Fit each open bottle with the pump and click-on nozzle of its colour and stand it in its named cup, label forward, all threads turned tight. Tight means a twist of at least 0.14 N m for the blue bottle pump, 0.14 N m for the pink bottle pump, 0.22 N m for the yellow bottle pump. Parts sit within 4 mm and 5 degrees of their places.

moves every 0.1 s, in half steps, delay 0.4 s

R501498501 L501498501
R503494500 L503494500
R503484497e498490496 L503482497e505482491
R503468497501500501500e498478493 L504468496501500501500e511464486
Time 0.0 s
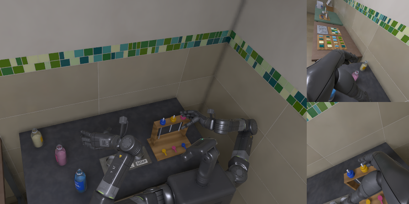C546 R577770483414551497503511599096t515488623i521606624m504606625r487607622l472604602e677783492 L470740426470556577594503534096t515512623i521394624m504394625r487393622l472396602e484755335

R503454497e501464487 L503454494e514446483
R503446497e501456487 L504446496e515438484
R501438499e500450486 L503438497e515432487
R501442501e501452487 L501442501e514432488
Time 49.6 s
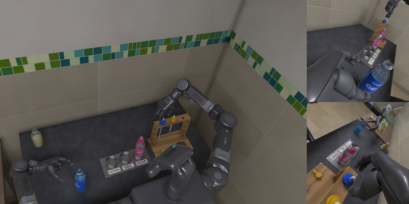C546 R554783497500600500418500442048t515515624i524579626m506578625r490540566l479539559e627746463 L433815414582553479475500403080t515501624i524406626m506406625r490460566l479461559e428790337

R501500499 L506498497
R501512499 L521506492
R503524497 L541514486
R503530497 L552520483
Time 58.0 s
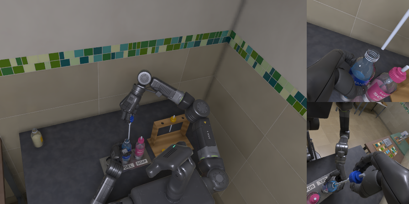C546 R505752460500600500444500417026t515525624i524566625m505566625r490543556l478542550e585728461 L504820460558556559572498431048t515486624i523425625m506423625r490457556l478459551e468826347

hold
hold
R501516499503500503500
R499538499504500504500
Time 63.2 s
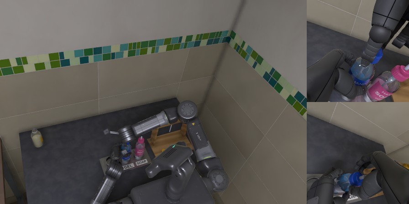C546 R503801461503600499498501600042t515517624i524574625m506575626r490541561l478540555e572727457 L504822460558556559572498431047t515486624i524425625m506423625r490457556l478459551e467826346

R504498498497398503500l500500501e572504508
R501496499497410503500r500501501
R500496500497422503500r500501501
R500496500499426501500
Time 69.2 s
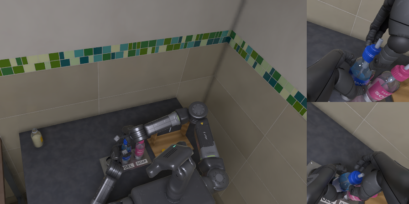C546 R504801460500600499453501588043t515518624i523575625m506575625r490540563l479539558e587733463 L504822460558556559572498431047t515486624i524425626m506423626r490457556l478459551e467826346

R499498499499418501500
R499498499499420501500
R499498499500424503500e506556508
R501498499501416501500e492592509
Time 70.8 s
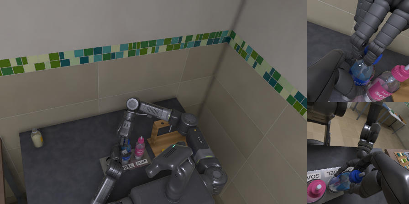C546 R504801460500600498473499404030t515525624i523570625m506570624r490540566l479539559e580757463 L504822460558556559572498431047t515486624i524425626m506423626r490457556l478459551e467826347

R501498499500562500500t504537484i497480494m499481493r500500497l501501497
R503498500501596499500e594496518
R504498498500610500500r500500497l501501498
R503500500500608500500r500500497l500500498e588472509
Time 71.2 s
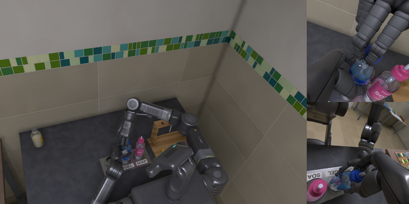C546 R504801460500600500470500405026t515528623i524569625m505568624r491540563l479539557e581757464 L504822460558556559572498431047t515486624i524425626m506423626r490457556l478459551e467826346

R501500499499604501500
R500498497500598500500t505537483r499501498l500500498
R500498497501592501500
R500500497500590500500
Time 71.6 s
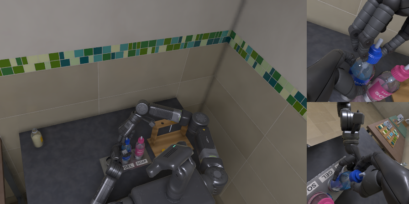C546 R504801460501600500423500437025t515527624i523568625m505567624r491540560l479540554e594756466 L504822460558556559572498431047t515486624i524425626m506423626r490457556l478459551e467825346

R499500499500588500500r500501499l500501499e499474499 Le501498499
R499500499500592500500
R499500499500594500500
R500500500500602500500r500501499l500501499
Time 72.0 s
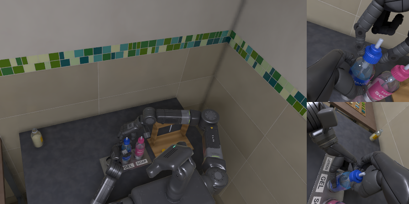C546 R504801460500600500400500494025t515528624i523568625m505567625r490541558l479540552e605748466 L504822460558556559572498431047t515486624i524425626m506423626r490457556l478459551e467826347

R499498501501610499500e424490496
R499498501501614499500
R497498500501612499500e401492485
R500500500501612499500
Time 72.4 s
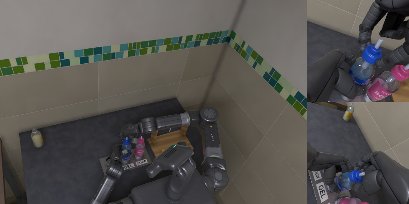C546 R504801460500600499419501559025t515528624i523568625m505567624r490541557l478541551e601744466 L505822460558556559572498431047t515486624i524425626m506423626r490457556l478459551e467826347

R501498499501612499500e397500471
R501500499500614497500e403478465
R501498499500602497500e410452458
R503498500500564497500
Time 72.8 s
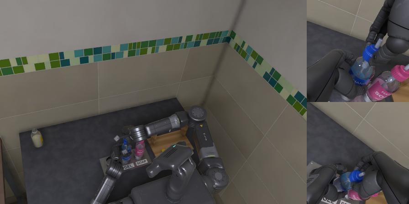C546 R504801460499600499471501596025t514527624i523568625m505568625r490542556l478542551e588743465 L504822460558556559572498431047t515486624i524425626m506423626r490457556l478459551e467825347

Rt515537484i498483494m500479491r499501500
R504498498500508500500
Rt519537483
hold
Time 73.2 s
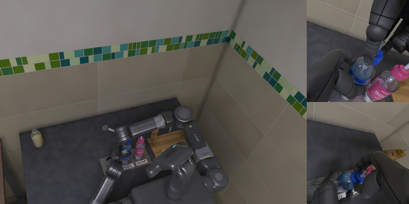C546 R504801460500600500541500591024t505528622i524565624m506569625r490542556l478542551e568737458 L504822460559556559572498430047t513486624i524425626m507422626r490457556l478459551e467825347

Rt518534486i497486495m498480492 Lt507465491
Rt509516496i498493498m499491497
R503498500t499500500i499500500m501500500
Rt499499500i500501500m501501500
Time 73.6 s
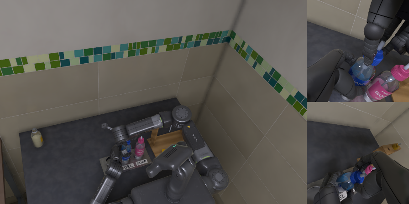C546 R504801460500600500543500590024t506528623i525565624m507569625r489543556l478542551e567737457 L504822460559556559572498430047t513486624i524425626m507422626r490457556l478459551e466825347

Rt500499500i500502500m500502500
Rt502499500i500503500m500502500
Rt501497500i500504500m500504500
Rt506492500i499509500m500506500r500499502l500498503
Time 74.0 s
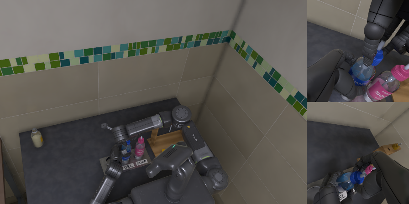C546 R504801460500600500543500590027t504526623i525566625m508570625r489543556l478542551e567737457 L504822460559556559572498430047t514486624i524425626m507422626r490457556l478459551e467825346

Rt508493501i499507501m499503500r500498506l500499503
Rt508496501i499504501r500499504l501498506
Rt505498501i499501500m499500500r500499503l501499503 Lt504468492i498517496m500515496
R503482500500494500500t502497501i500503500m500503500r500500502 Lt501485498i499508499m500507499
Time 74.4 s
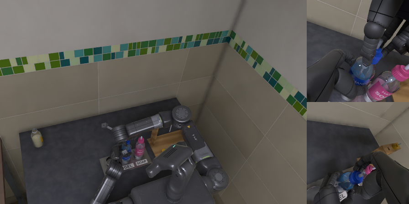C546 R504801460500600500544500590035t506522623i525571625m507574625r489542556l478542551e567737457 L504822460558556559572498431047t516486624i524425626m506423626r490457556l478459551e467826346

R503462500500486500500i500503500l500500502e514468500 Lt500501500i500499500m500500501
R503442500500480500500t501498500m500502500r500500502e520448497 Lm500499500
R503436497500476500500t501500500r500500502e521438492 Lt500501500i500498500m500498500
R510444501500474500500r500500502l501500502e531446496 Lt501500500i500498500m500498499
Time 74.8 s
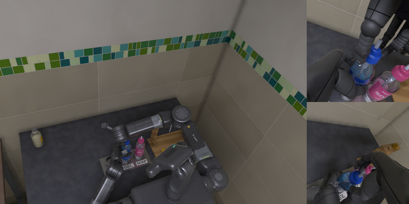C546 R504801460500600500544500590043t514517624i524575625m506576625r490541561l478540556e567737457 L504822460558556559572498431048t516486624i524425626m506423626r490457556l478459551e467826346

R519456509500472500500r500500502e545460505 Lt501502500i500496500m500496500
R532470519500470500500 Lt500506500i500491500m500492500r500502504l500500503
R539480526499466501500r500500501 Lt500512500i500487500m500488500l500501503
R546488530499464501500r500499501 L490492488t499512499i500487499m500488499r500502507l501502506
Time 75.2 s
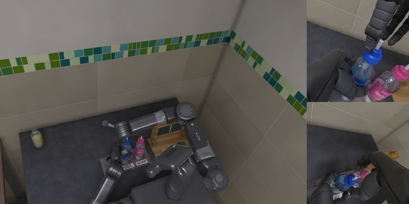C546 R504790460500600500529500596048t515515624i524578625m506578625r490541564l478540558e571727456 L504822460558556559572498431054t515490624i524422626m506420626r490457556l478459551e467826346

R549494530500464500500 L472482468t500507499m500493499l500501504
R549496527500464500500 L455474454t500501500i500496500r500500504l500500503
R547496529500464500500 L445470448r500500502l500500502
R549496530500464500500 L433476458500496500500r500500502
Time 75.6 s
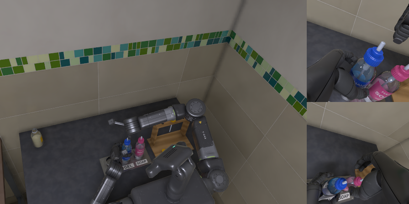C546 R510786464500600499510501599048t515515624i524578625m506578625r490541565l479540559e580724459 L504822460558555559572498431072t515498625i524412626m506411626r490459559l478459554e467826347

R550496531500464500500 L415486474501492499500r500500502e447464452
R550496531500464500500 L396496490501490499500l500500501
R549496533500464500500 L385502498504488498500
R547498531500464500500 L383504501504486498500
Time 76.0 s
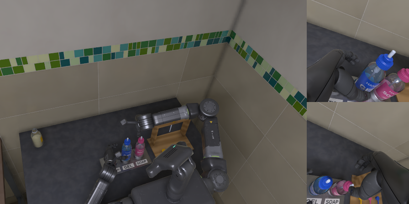C546 R520785470500600500483500599048t515515624i524578625m506578625r490540566l479540559e601725462 L494817451558556560573498431081t515501624i524405626m506406625r490459564l478460558e458821337

R547496531499464501500 L378506503504484498500
R549496530500464503500 L381504503504486498500l501501501e464464477
R549496530500464500500 L381504503504486498500e466464481
R549496530500464500500 L384504503504486498500e469466487
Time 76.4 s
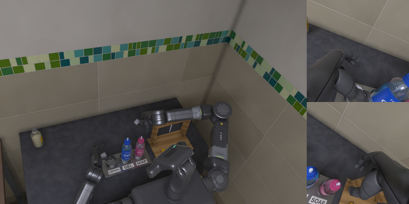C546 R528785476501600500463501593048t515515624i524578625m506578625r490540566l479540559e614728462 L475817450554554564577499436081t515501624i524405626m506406625r490459566l478460559e450816331

R547496531500464500500 L381504503504484498500e473470491
R547496531500464500500 L381504503504484498500e473470496
R547496531500464500500 L383502504506486500500
R549496530500464500500 L380504504506486500500
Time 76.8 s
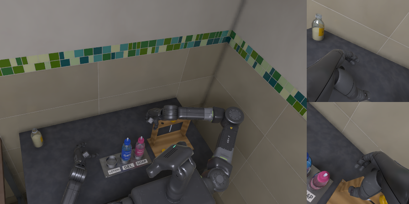C546 R538784483500600500440501580048t515515624i524578625m506578625r490540566l479540559e632733458 L449818451548551571583499445081t515501624i524406626m506406625r490459566l479461560e442807326

R550496531500462500500 L381506503504486498500
R550496531500462500500 L381504503504484498500
R549496533500462500500 L381504503504484498500
R547498531500464500500 L381504503503484500500
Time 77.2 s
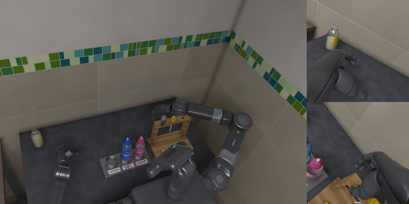C546 R546784488500600499424501565048t515515624i524578625m506578625r490540566l479540559e640736455 L429819452542549576588500452081t515501624i524406626m506406625r490459566l479461560e438803325

R547496531500464500500 L383504504503486500500
R545496529500466500500 L391504504504486498500
R542496526500468500500 L400504504504488498500
R540498525500470500500 L404504502501488499500
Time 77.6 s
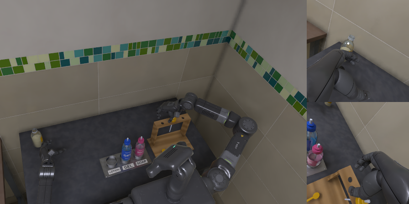C546 R555784494500600499411500545048t515515624i524578625m506578625r490540566l479540559e647740452 L406820453535546582592500460081t515501624i524406626m506406625r490459566l479461560e434797328

R540496525501470501500e499502501 L400500501503486500500e494490552
R539496523501470501500 L402500501503486500500
R527496515500480500500 L439504500
R513498504500490500500 L475500501
